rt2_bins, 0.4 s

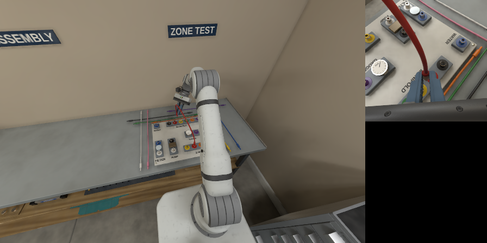R 621 26 115, -43 45 -78, 71 71 2, 10. Base. Head -13 46. Camera 2 132 675, 68 -16 -72, -22 -97 0

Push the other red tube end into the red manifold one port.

0 126 141 111 137 137 135 255 128 128 128 128 128
